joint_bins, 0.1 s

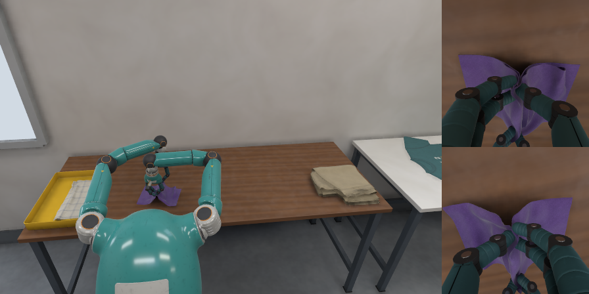R joints 135 43 -76 107 97 -90 15, 457 29 871, 16 3 -99, 18 98 6, 0, tips 0 -8 145, 12 4 146, -12 3 147. L joints 138 35 -89 64 -66 98 -43, 565 10 871, -13 8 -99, -19 -98 -5, 0, tips 0 8 145, 12 -6 146, -12 -5 147. Torso joints 293. Base. Camera -756 -212 1877, 85 -8 -52, -9 -100 0

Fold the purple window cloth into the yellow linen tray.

131 127 129 125 130 124 127 0 128 128 128 128 128 128 128 128 128 129 127 130 122 130 132 123 0 128 128 128 128 128 128 128 128 128 128 128 128 128
